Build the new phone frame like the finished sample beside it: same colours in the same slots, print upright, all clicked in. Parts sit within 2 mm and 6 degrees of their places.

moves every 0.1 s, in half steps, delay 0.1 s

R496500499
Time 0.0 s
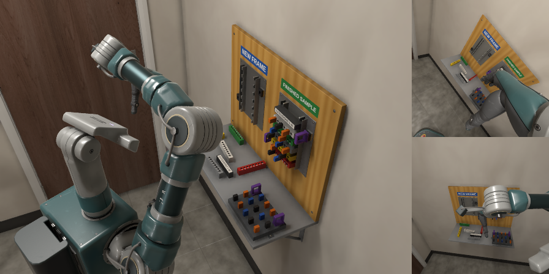C538 R455650478500600500571500570096t515488623i521606624m504606625r487607622l472604602e490616397

R496496499
R498484499e500486500
R498470499e500468500
R496456499e500458500
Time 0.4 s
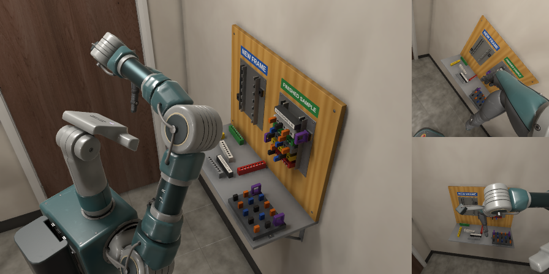C538 R455647478499600500571500570096t515488623i521606624m504606625r487607622l472604602e490615397

R496448499e499458502
R496450501e499458502
R498454500e500458502
R498458499e500458500
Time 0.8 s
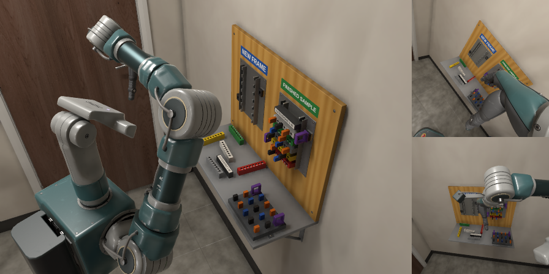C538 R455637478499600500571500570096t515488623i521606624m504606625r487607622l472604602e489606397

R498460499e502460500
R498460499e500460500
R496462499e500460502
R496460499e500460502
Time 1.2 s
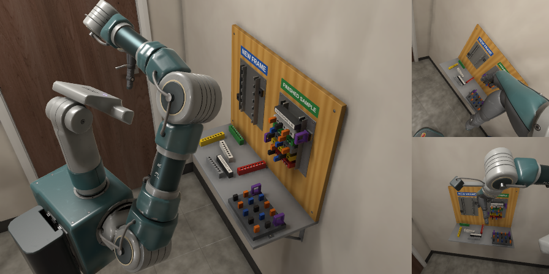C538 R455627478499600500571500570096t515488623i521606624m504606625r487607622l472604602e489595397

R496460501e500460502
R498464500e502460500
R498476499e504464501
hold
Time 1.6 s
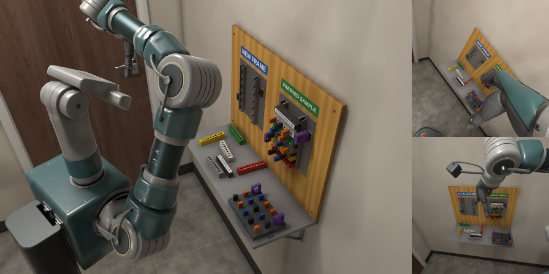C538 R455620478500600500571500570096t515488623i521606624m504606625r487607622l472604602e489589397

hold
hold
hold
hold
hold
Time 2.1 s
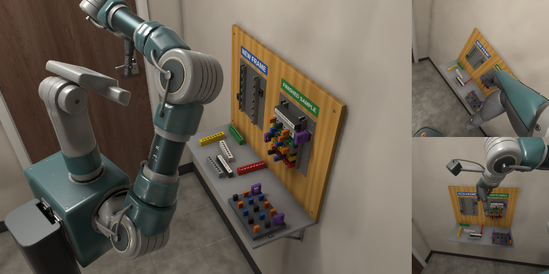C538 R456620478499600500571500570096t515488623i521606624m504606625r487607622l472604602e490586397

B502504499
B505510498
R495500503 B509518497
B512525496
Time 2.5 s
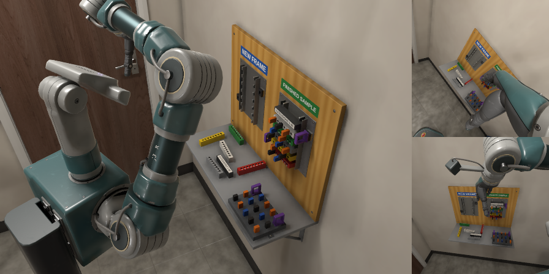C538 R455620479499600500571500570096t515488623i521606624m504606625r487607622l472604602e489586398

B515532495
B518538494
B521543494
B524547493
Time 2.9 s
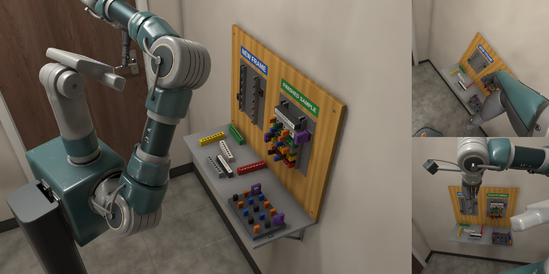C538 R451620495500600500572500569096t515488623i521606624m504606625r487607622l472604602e484586411

B526552492
B527555490
B528558490
B530561490
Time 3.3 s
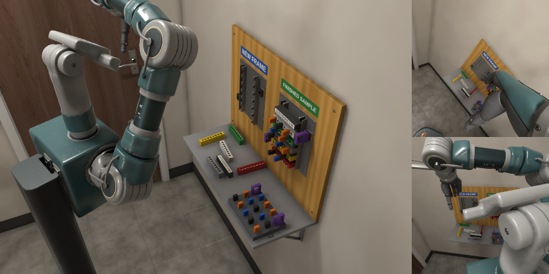C538 R446620518499600500574500567096t515488623i521606624m504606625r487607622l472604602e478586432

B531563490
B531563490
B530562490
B530561490
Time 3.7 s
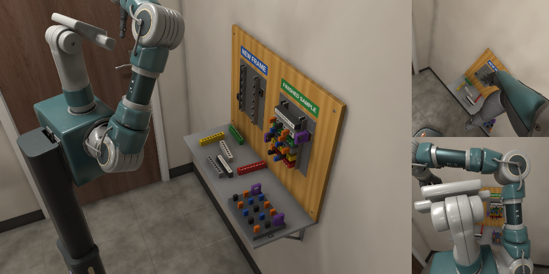C538 R441620546499600500576500565096t515488623i521606624m504606625r487607622l472604602e470586459

B529560490
B528558491
B526554491
B525550492
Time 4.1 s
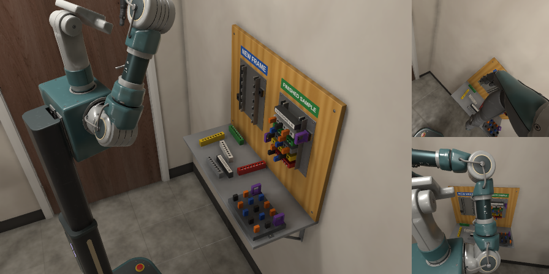C538 R436620572500600500578500563096t515488623i521606624m504606625r487607622l472604602e463586484

B523545492
B520540493
B516534494
B513528496
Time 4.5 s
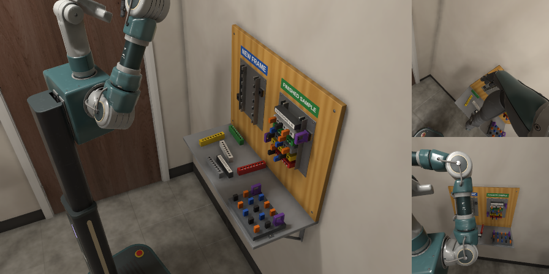C538 R434620594500600500579500561096t515488623i521606624m504606625r487607622l472604602e458586508

B511522497
B508515498
B504508499
hold
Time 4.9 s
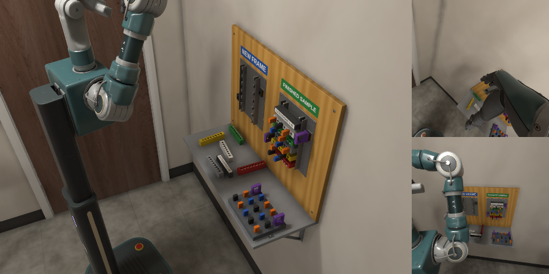C538 R432620601500600500580500560096t515488623i521606624m504606625r487607622l472604602e456586514

hold
hold
hold
hold
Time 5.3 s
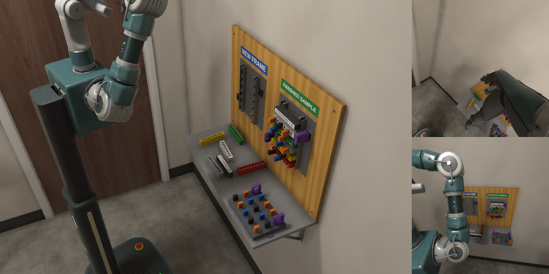C538 R433620599500600500580500560096t515488623i521606624m504606625r487607622l472604602e456586515

hold
hold
hold
hold
hold
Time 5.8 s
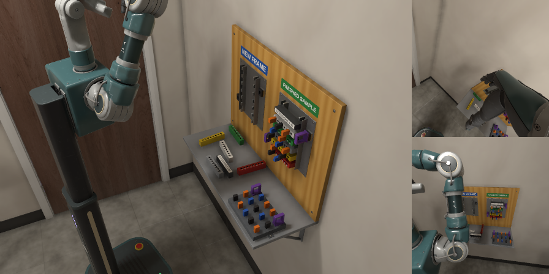C538 R433620600499600500580500560096t515488623i521606624m504606625r487607622l472604602e456586515

Ri501500500r500492501l500499501
Ri502500500m501500500r500462496l502480507
Rm502500500r502437471l505448498
Ri502500500m502500500r502447450l507438471
Rr502474452l505459452
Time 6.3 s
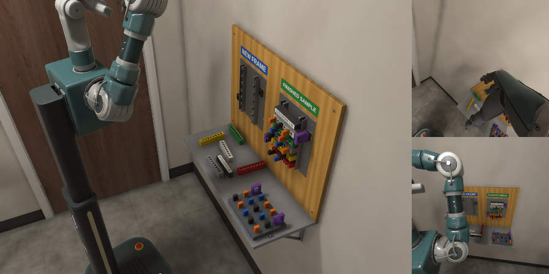C538 R433620600499600500580500560096t515488623i523605624m505606625r487566616l474580609e456586515

Rr501496473l502486462
Rl500500483
hold
R501506496502502501500t500505501i500492501m500494500r500500498l501501498
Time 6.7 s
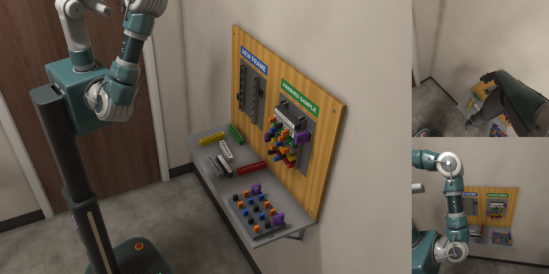C538 R433620600499600500580500560096t515488623i524605624m506606625r490540568l478538562e456586515

R510514489507506502500t500511501i500486501m500489500r500500499
R527530477511510504500t500512501i500486500m500488500
R545548465516516506500t500513500i500489500m500488500l500500499
R559562455519524510500t500512500i500488500m500488500
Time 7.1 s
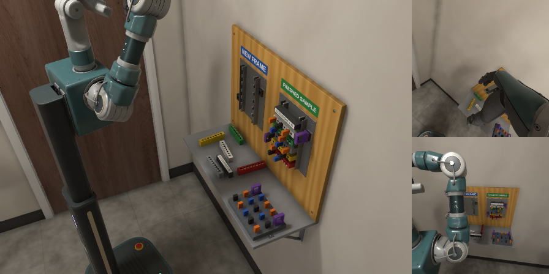C538 R437625597498600506583499556078t515499624i524590625m506595625r490540566l479539560e463588508

R568570451519528512500t500513500i500487500m500488500e556522431
R571572452519528512500t500513500i500488500m500488500e551526430
R571574454517530512500t500511500i500488500m500488500
R570576457513532513500t500510500i500495500m500488500
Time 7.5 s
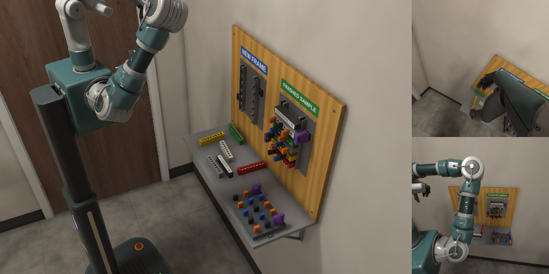C538 R450637589492598520592499540051t515513624i524577625m506581625r490540566l479539560e472592497

R568578457511534512500t500509500i500495500m500495500
R564578460511536512500t500502500m500495500
R561578461509536512500t500503500e532534462
R556578460509536512500t500503499i500498499m500497499e527532465
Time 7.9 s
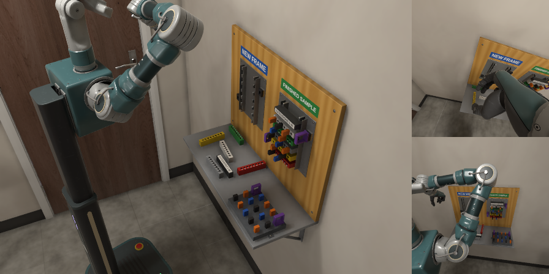C538 R466654580489594532598506517032t515523624i524569625m506571625r490540566l479539560e482600486

R552576461507536511500t501513497i499493498m500494498r500500497l500501498
R547574464507536511500t500502500i500499500m500499500r500500499l501500500
R544572467505538511500t500506499i499497500m500497499r500500499l500500499
R540570468505538511500t499494501i500504501m500503501r500500502l500500501
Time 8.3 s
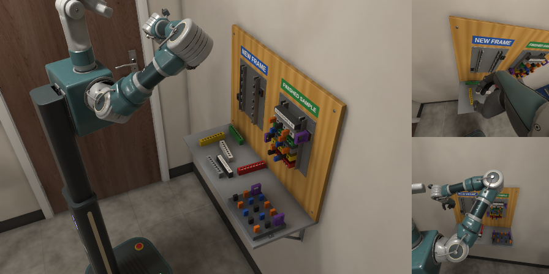C538 R478671572490591540598515491019t516531623i523565624m506566624r490540564l479539558e487607480

R535570467504538509500l500500501e519526493
R531568468502538508500t500495501r500500501
R526566471502538508500t500498501
R523564474502538508500
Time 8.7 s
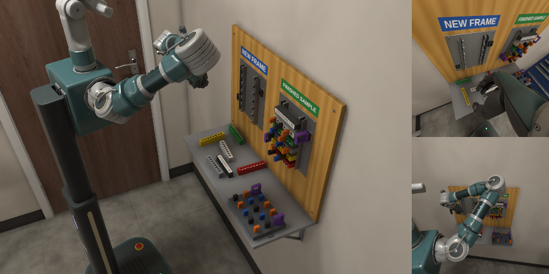C538 R487686565495589545591523465027t515526624i523568625m506568625r490540566l479539560e492613480

R520562473502538508500
R518560473500540508500
R516560473500540508500e523540511
R513558476501538506500e525548510
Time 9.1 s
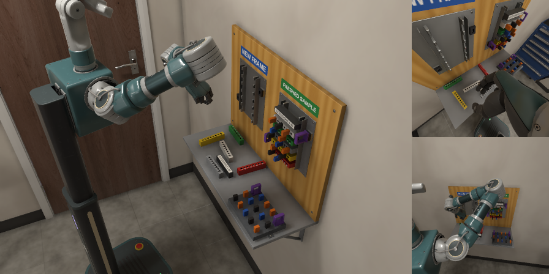C538 R492699560503588547575529441028t515525625i523568625m506569625r490540566l479539560e496619482

R509556477499538506500
R507554480499538504500
R506552480499538504500e520546514
R504550481499540504500e522556507
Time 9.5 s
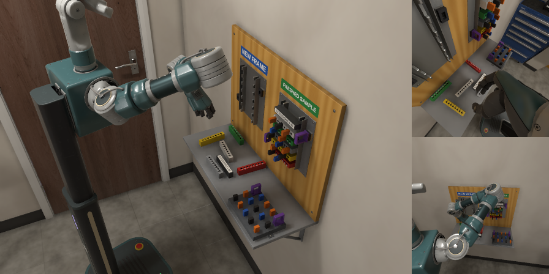C538 R496712555512589545554532422028t515525625i523568625m506569625r490540566l479539560e501627485

R504550481499540504500
R502548483499538504500
R500544484499538502500
R500542484499540502500
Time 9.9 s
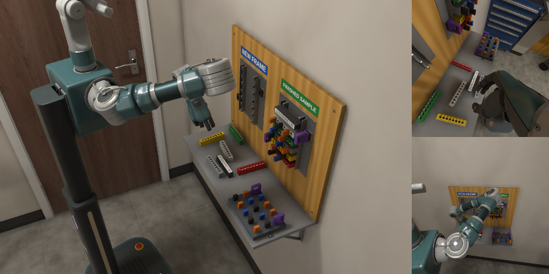C538 R498723550521589540528533410028t515525625i523568625m506569625r490540566l479539560e505637488

R498542484497540503500
R498542484497538503500
R499540486498538500500
R497538486498538500500e504522516
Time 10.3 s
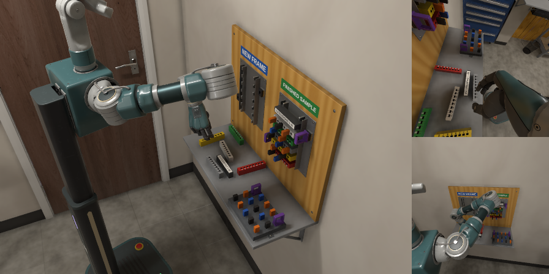C538 R499732547529591530500532405028t515525625i523568625m506569625r490540566l479539560e506643492

R497536488496538501500
R498534490497540503500
R498532490498540500500
R497530488498538500500
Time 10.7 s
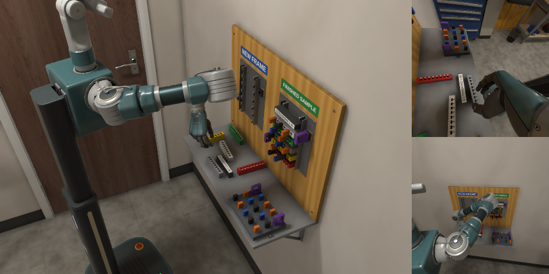C538 R499740544536592519473529408028t515525625i523568625m506569625r490540566l479539560e507648495

R497530488496538499500
R498528492496538499500
R499528494496538499500
R500526492496540499500
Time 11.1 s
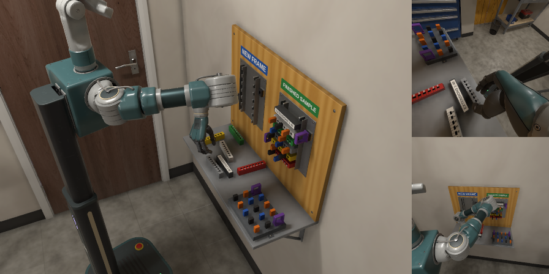C538 R499747541540592505448527419028t515525625i523568625m506569625r490540566l479539560e508654496

R500524492496540499500
R500520492496536499500
R501518494496532499500
R501514496498526499500e500510500
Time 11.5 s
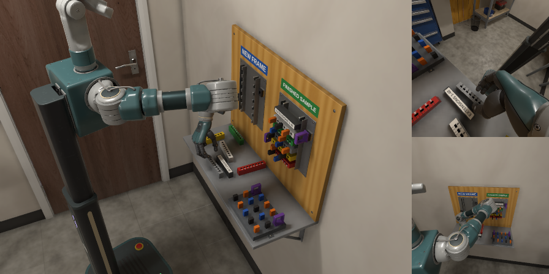C538 R500752539539591491427525437028t515525625i523568625m506569625r490540566l479539560e508658497

R501508498498520499500e500504500
R500504498498514499500e500504502
R500502500500508498500
R498502500500504500500
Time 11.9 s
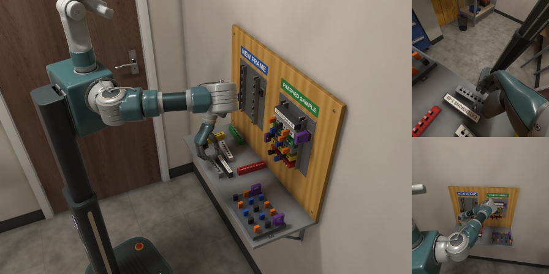C538 R501754537538591482417524449028t515525625i523568625m506569625r490540566l479539560e508660497

hold
hold
hold
hold
hold
